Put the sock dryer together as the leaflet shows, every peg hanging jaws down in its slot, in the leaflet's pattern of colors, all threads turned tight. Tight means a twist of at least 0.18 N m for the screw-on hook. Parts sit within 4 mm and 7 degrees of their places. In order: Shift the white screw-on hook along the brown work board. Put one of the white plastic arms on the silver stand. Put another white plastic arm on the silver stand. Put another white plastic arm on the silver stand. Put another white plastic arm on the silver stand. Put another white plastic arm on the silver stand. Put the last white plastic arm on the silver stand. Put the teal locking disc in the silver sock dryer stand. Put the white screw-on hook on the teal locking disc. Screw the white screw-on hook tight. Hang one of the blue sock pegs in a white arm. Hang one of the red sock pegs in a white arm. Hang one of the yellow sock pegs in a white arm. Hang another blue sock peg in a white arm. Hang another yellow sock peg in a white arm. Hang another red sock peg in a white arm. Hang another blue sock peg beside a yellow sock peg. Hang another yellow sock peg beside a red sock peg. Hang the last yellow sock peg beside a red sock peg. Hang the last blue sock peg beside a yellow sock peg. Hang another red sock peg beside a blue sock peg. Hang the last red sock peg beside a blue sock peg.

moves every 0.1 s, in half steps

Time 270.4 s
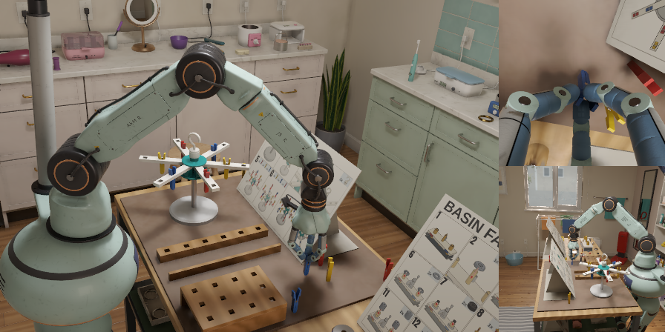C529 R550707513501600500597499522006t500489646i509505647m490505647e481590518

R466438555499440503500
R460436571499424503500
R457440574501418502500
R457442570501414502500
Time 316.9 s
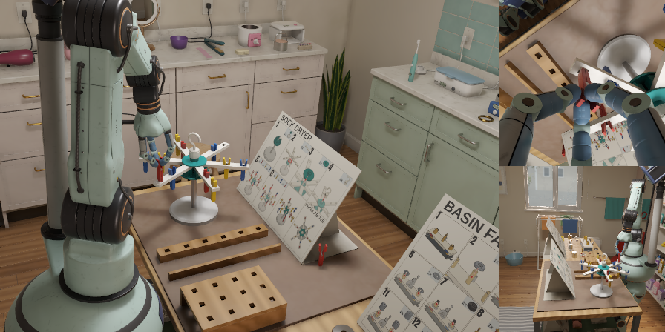C529 R451667553511599505557490582006t500490647i510506647m490506647e440559476

hold
R500502500
hold
Rm504498498
R500502500
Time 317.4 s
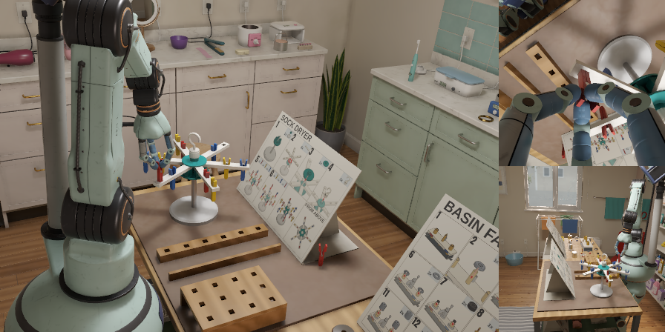C529 R451668553511599505557490582006t500490647i510506647m490506647e440559477

R500516500
R502532499
R501538502
R500536500
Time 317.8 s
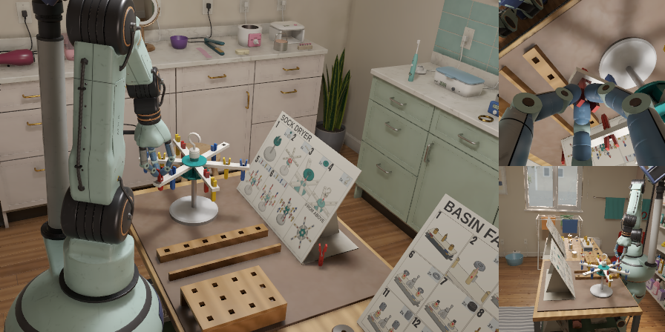C529 R451675553511599505556490582006t500490647i510506647m490506647e440559480

R500528500
R500518500t500503498i496498498m504498498
R500510500t500501499i499499499m501499499
Rt500499500i501501500m499501500
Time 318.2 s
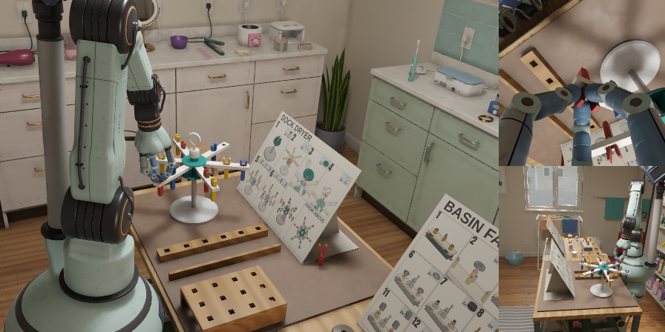C529 R451678553511599505556490582007t500490647i510506647m489506647e441559484

R500502500t500497500i503502500m497502500
Rt500495500i504503500m496503500
Rt500493500i505502500m495503500
Rt500495500i503501500m498501500
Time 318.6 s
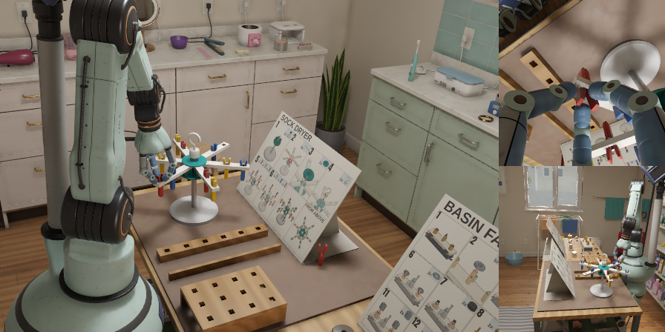C529 R451679553511599505556490582018t500484647i514509647m485509647e441559484

R500496500t500496500i503501500m498501500
R500480500
R505464498498498501500t500499500
R531464491499494503500
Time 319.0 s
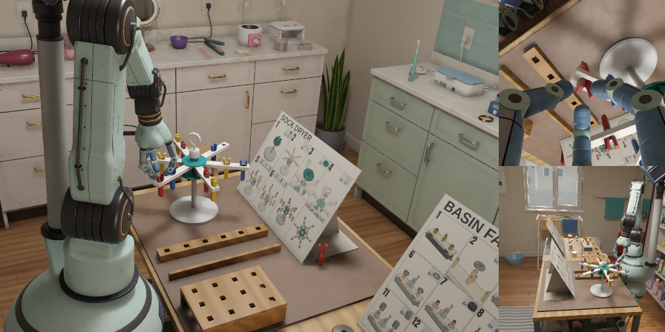C529 R452673552510599505555490583022t500481647i516510647m484510647e440559481

R563474485500488504500
R595486477501480506500
R618494471502472505500
R628500467503470507500
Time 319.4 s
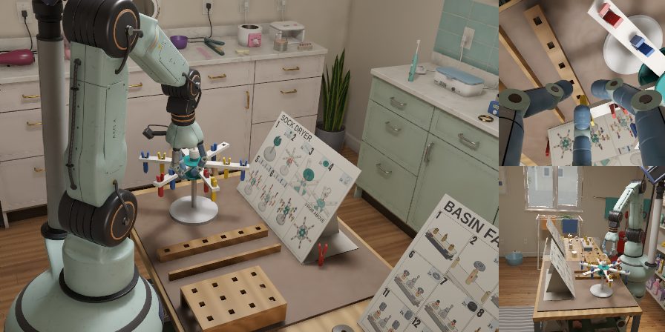C529 R474671547503600508541492591022t500481647i516510647m484510647e441559477

R627504465503468507500
R626510463503466507500
R628514462505464506500
R627520460505464506500
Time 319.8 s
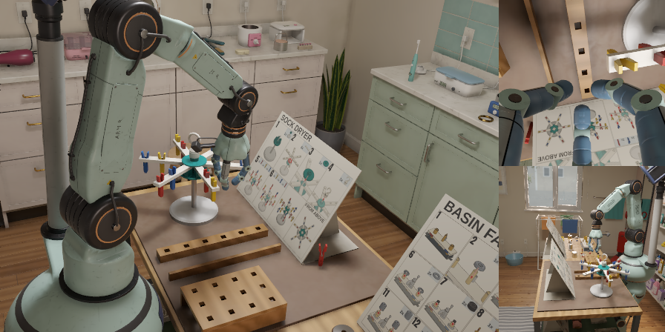C529 R501673539493599511517490598022t500481647i516510647m484510647e450561483

R624522459507464506500
R623526458507462506500
R623530458509462505500
R622534458509464505500
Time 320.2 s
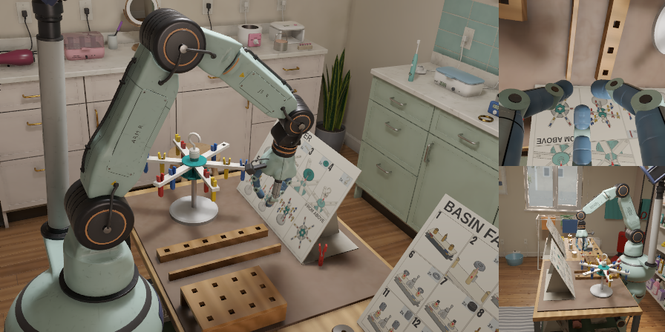C529 R527678530484598514490484598022t500481647i516510647m484510647e470567489

R620538459509466505500
R621544463511468506500
R619550468511470504500
R609558484510472502500
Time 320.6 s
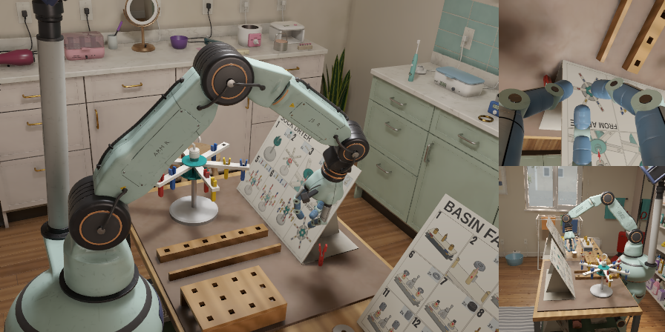C529 R553688522475595517468475591022t500481647i516510647m484510647e494582490

R592564500508476503500
R558562511507482501500
R525550517504490500500
R506526513502496499500
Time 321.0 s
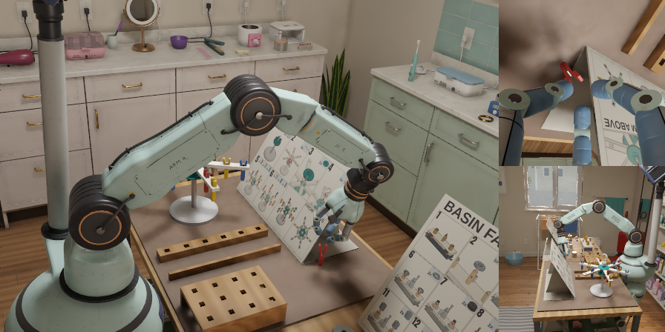C529 R564699524471594518458470586022t500481647i516510647m484510647e508599492

hold
hold
hold
R515484509
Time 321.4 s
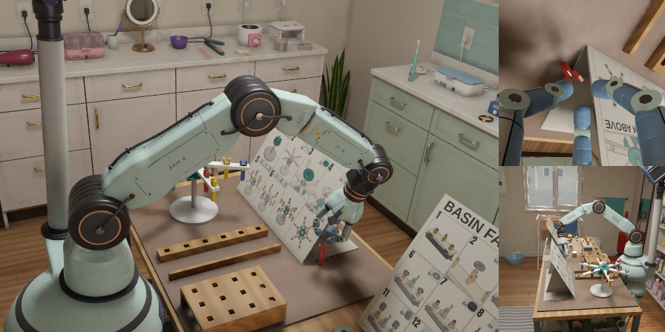C529 R564699525471594518458470586022t500481647i516510647m484510647e508599493

R531468515500498500500
R538458511500496500500
R538456501500494500500
R516470482500494500500
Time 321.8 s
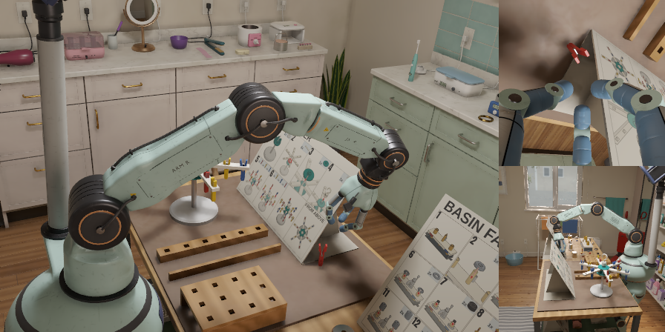C529 R572690526470594517455471584022t500481647i516510647m484510647e511603493

R492488468502494499500
R474518477502494499500
R465544496500494500500
R472548510
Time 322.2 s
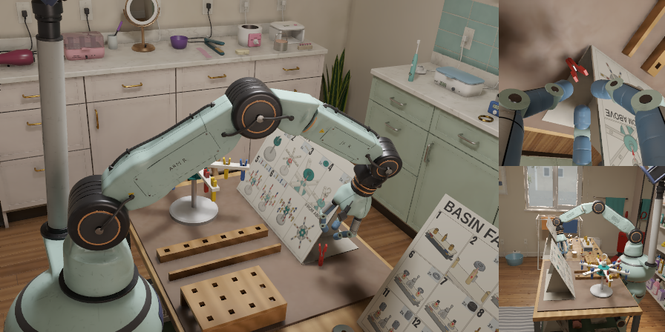C529 R566696523470594517452470582022t500481647i516510647m484510647e509600492

R482540513500498500500
R490522507500498500500
R496508502
hold
hold
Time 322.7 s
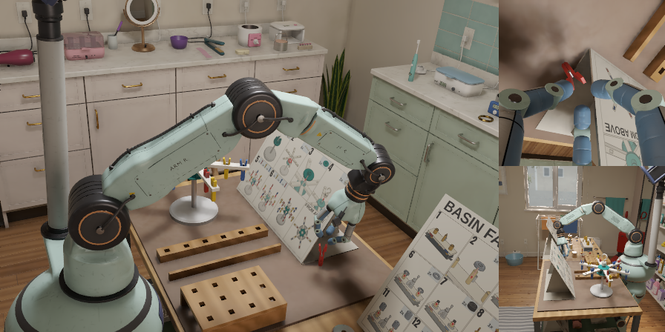C529 R564700524470594516451470582022t500481647i516510647m484510647e509600493

R519486507
R535470515
R543460513
R538458507
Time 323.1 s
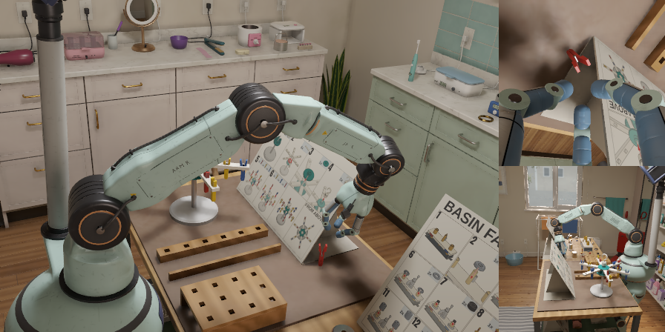C529 R571694526470594516451470582022t500481647i516510647m484510647e511604494

R512464488
R484478474
R465512481500500500500
R461542496
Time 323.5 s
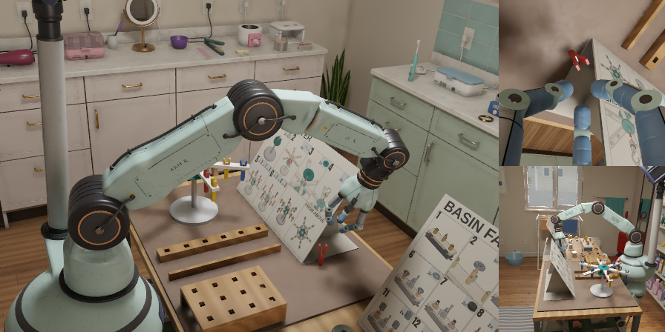C529 R569691523470594516451470582022t500481647i516510647m484510647e509600492

R471550504
R483542506
R491526504
hold
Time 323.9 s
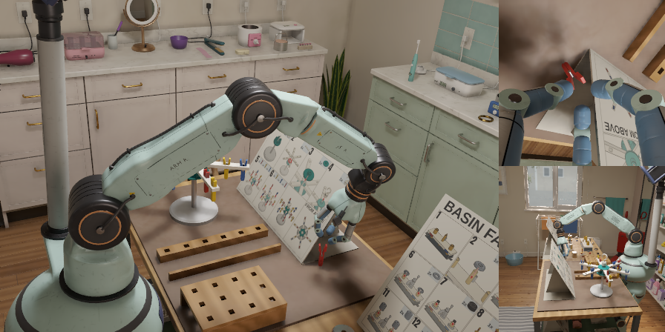C529 R564700524470594516451470582022t500481647i516510647m484510647e509600493

R500500500
hold
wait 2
R517482503497502499500
R531464506497504499500
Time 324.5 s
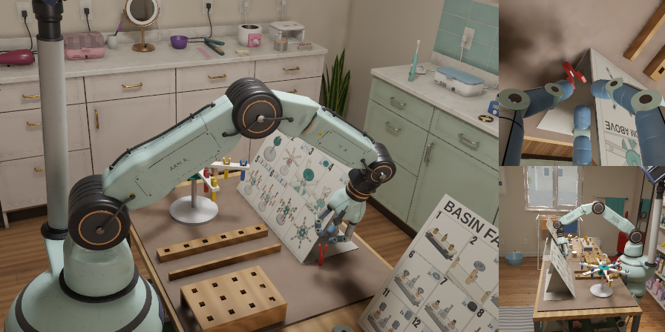C529 R566698524470594516451471582022t500481647i516510647m484510647e509601493

R532454503498508496500
R523452496498510495500
R497462488496512495500
R471484484496512495500
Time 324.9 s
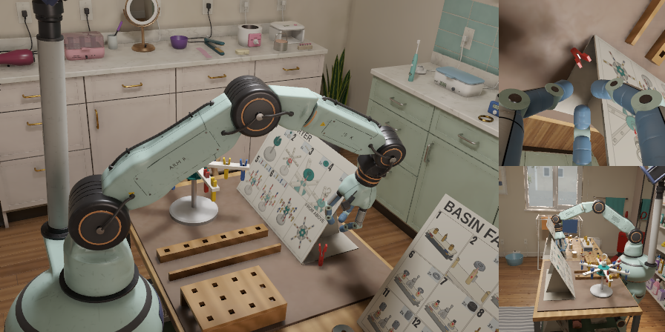C529 R570689523474595515456474586022t500481647i516510647m484510647e507598492

R463520495498514495500
R469548509498514495500
R482554513497510497500
R492544510
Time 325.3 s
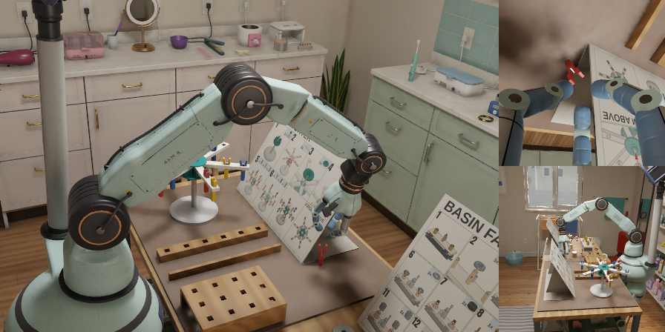C529 R563696524479597515464478590022t500481647i516510647m484510647e504593492

R496524506
R499508503
hold
hold
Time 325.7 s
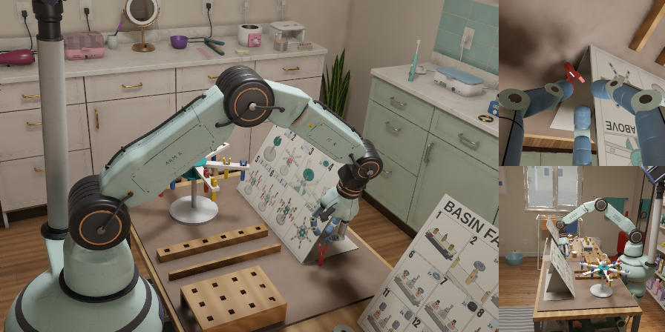C529 R563700525479597515464478591022t500481647i516510647m484510647e504595493

R499524503507492506500
R498548505511486510500
R498554505509490509500
R497542503
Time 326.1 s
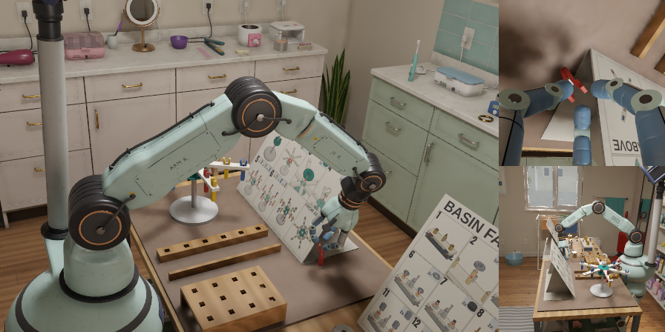C529 R562706525473595518460472587022t500481647i516510647m484510647e509601494

R496524502
hold
hold
Rt500505500i495497500m504497500
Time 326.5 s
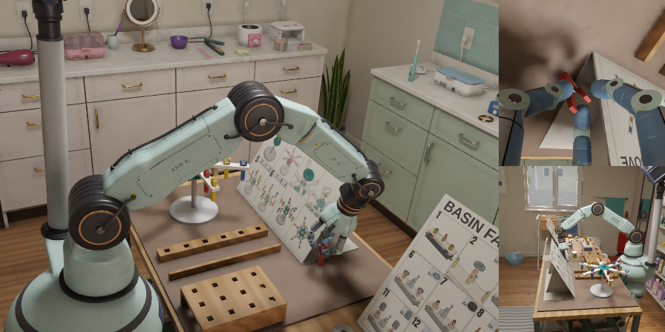C529 R562711526472594519459471586022t500481647i516510647m484510647e510603494

hold
Rt500505500i495497500m505497500
Rt500505500i495497500m505497500
Rt500505500i495497500m505497500
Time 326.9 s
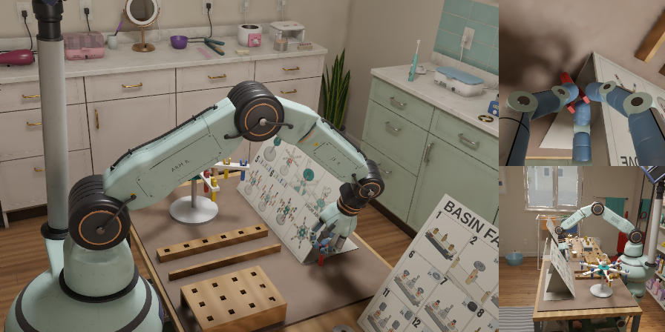C529 R562710526472594519459471587010t500487647i511507647m488507647e510602494

Rt500505500i494497500m505497500
Rt500502499i496498498m504498498
Rt500503498i494496496m506496496
R500500500
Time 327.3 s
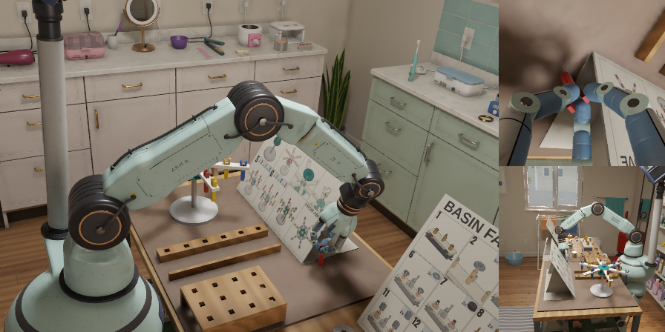C529 R562710526472594519459471587006t500489647i509505647m490506647e510602494

R500494500t500504498i495497497m505497497
R502484499
R504476498
R503472497
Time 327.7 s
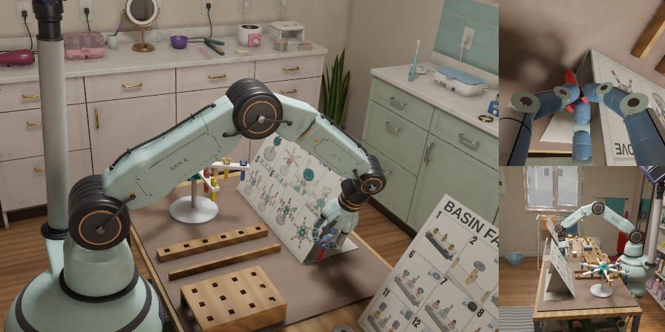C529 R562707526472594519459471587006t500489647i509505647m490506647e509601493

R503478497
R504484498500498500500
R502492499
hold
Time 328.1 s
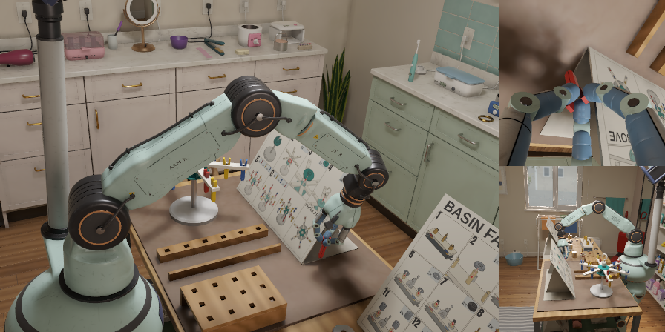C529 R563704525472594519459471586006t500489647i509505647m490506647e508600493

R500500500
hold
R499496498
R499480487
R496456477500502500500i496499498
R481428478498508501500
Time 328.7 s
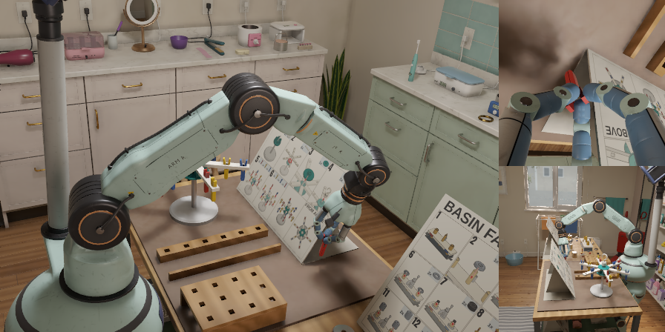C529 R563701523472594519459471586006t500489647i509505647m490506647e507597491

R464410488494514501500
R450410520488530499500
R440416556484548498500
R437430579484558498500
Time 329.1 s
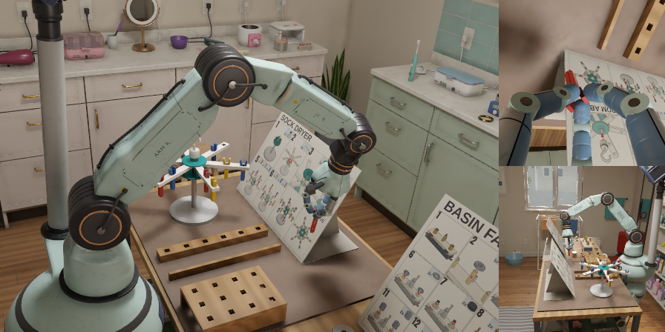C529 R553680527478596517480478595006t500489647i509505647m490506647e492581491

R435440590484566498500t500504498m504496498
R435450595484568498500
R436454601486572498500
R436460606488576497500
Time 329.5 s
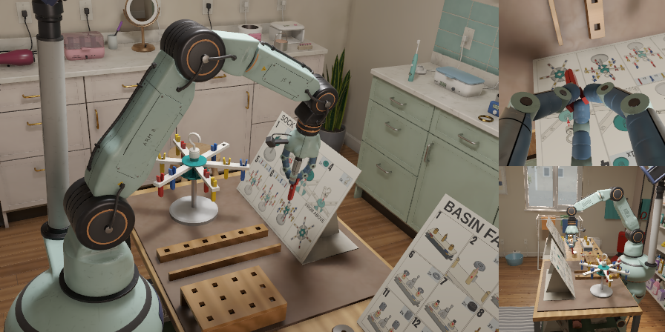C529 R539668547489598514530490595006t500489647i509506647m490505647e477573496

R435464604491578495500
R437468603492576493500
R437470603495576494500
R434474607499576492500
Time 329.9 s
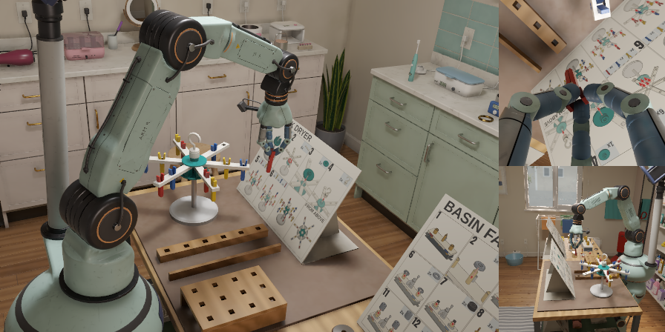C529 R525661571503600510577492563006t500489647i509506647m490505647e467571504

R433480605500574491500
R430484604503570492500
R430488604505566491500
R428494603506560493500
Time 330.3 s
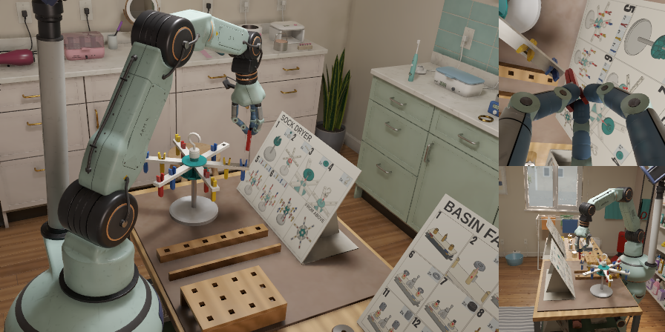C529 R510657593514599506598485516006t500489647i509506647m489505647e462574515

R426502599506550493500i497498498m505497497
R430516588505530496500
R442526572
R463530545
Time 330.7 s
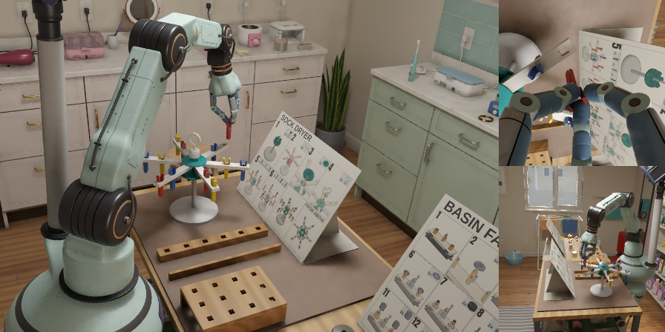C529 R496660613519598504598481492006t500489647i509505647m490506647e457582529

R485532520
R497520503
R500506500
hold
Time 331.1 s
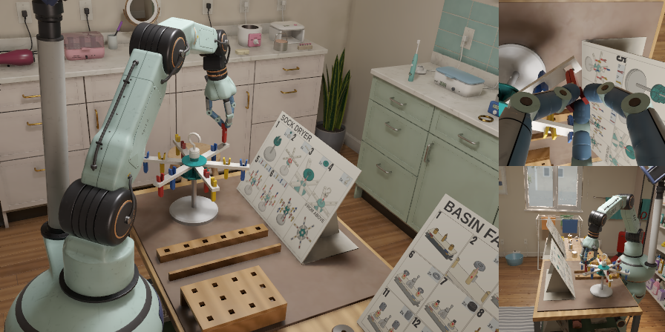C529 R494664615519598505598481492006t500489647i509505647m490506647e457584531

hold
R500506500496496500500
R499510503494494501500
R499512503
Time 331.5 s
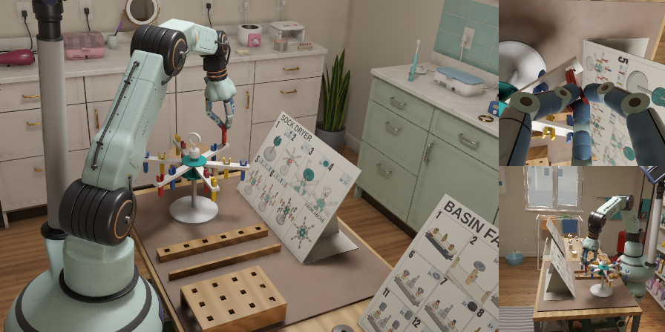C529 R494665616519598503598482495006t500489647i509505647m490506647e457585532

R499510503
R500512500
R500512500
R500508500
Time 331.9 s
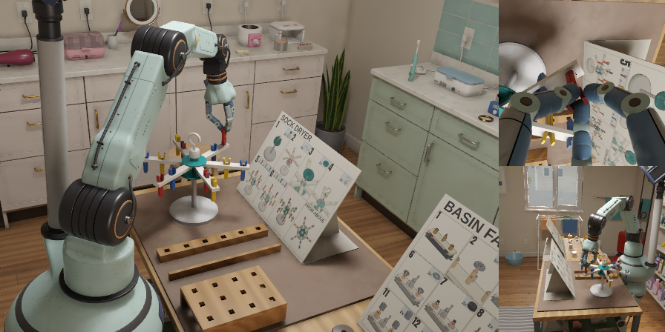C529 R493668616519598503598482495006t500489647i509505647m490506647e457586533

hold
hold
R502516499499500498500
R502532499
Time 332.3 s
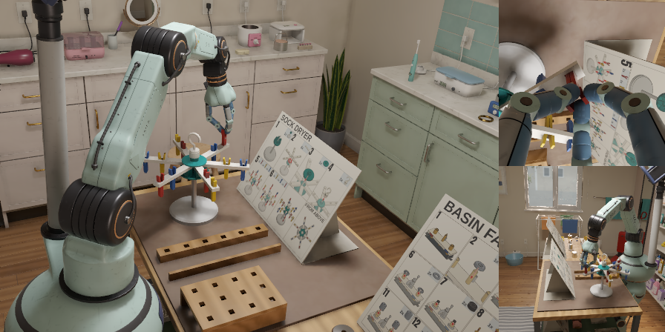C529 R494670616519598503598481495006t500489647i509505647m490506647e457586533

R500538500
R500536500
R500528500
R500518500t500503499i498499499m504497498
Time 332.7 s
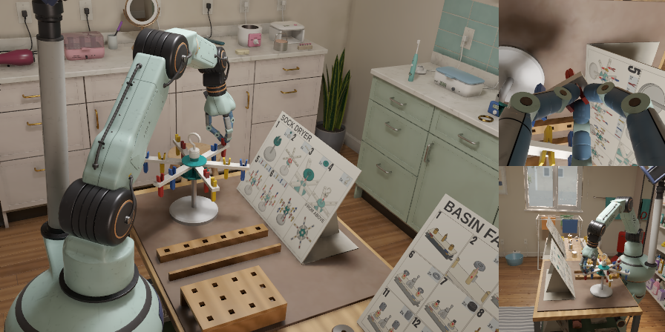C529 R494677616519598503598481495006t500489647i509505647m490506647e458588535

R500510500t500501499i499500499m501499499
R500506500t500499500i501501500m499501500
Rt500497500i503502500m497502500
Rt500495500i505502500m496503500
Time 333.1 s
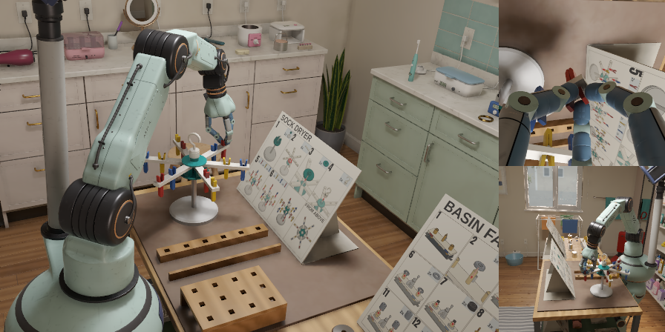C529 R494678616519598503598481495011t500487647i511507647m488507647e458589535

Rt500493500i506503500m494503500
Rt500495500m496502500
Rt500498500
R500496500t500496500i505503500m496503500
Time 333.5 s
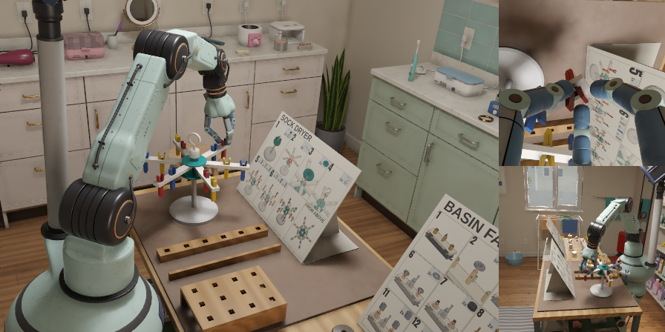C529 R494678616519598503598481495022t500481647i516509647m484509647e458588535

R499476498500502500500t500484500i514508500m486508500
R498452496501506502500t500481500i516509500m484509500
R494426481501520508500
R488410464502536514500
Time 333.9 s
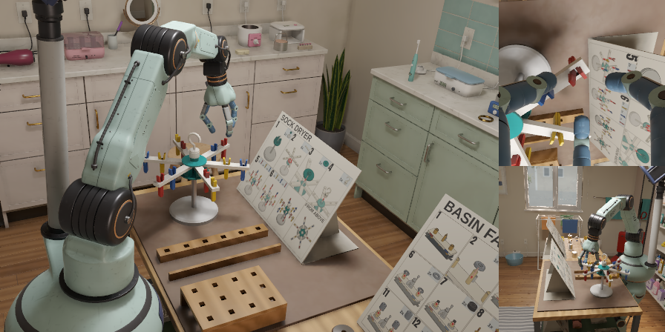C529 R492666613516599502598485484057t500463647i531518647m469518647e457585532

R488402464504546518500
R492406477502546519500i501501500
R503432507500540515500
R515466533499530512500
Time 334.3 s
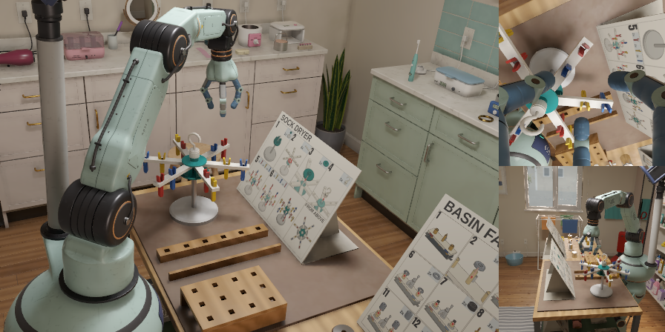C529 R491649610506600501590495457060t500462647i533519647m467519647e458582528

R516498536498522510500
R512520527499516507500
R506518513
R502506504500502500500
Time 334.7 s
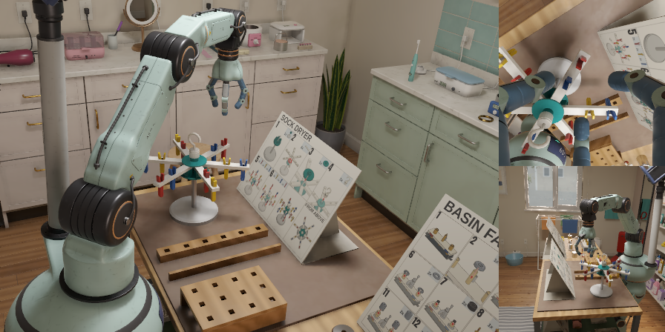C529 R494651615500600500584500446060t500462647i533519647m467519647e462590534

hold
hold
hold
hold
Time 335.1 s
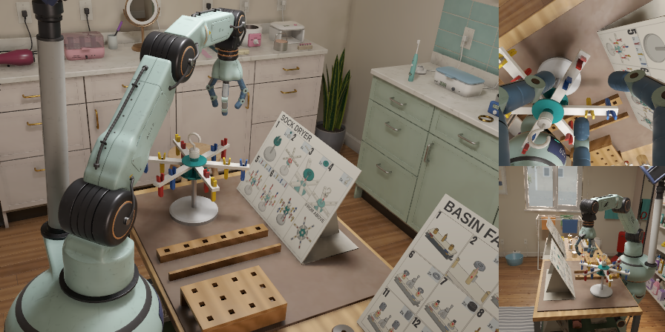C529 R494651615501600500584499446060t500462647i533519647m467519647e462590535

hold
hold
hold
hold
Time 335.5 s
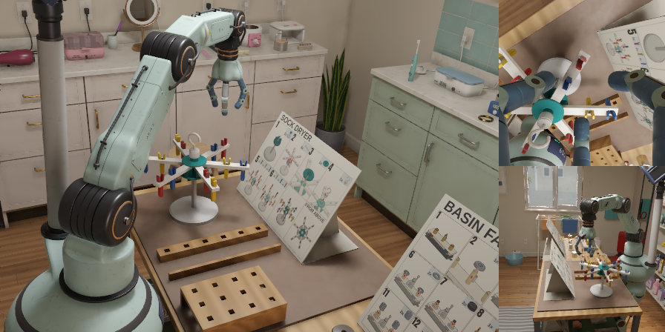C529 R494651615501600500584499446060t500462647i533519647m467519647e462590535

done
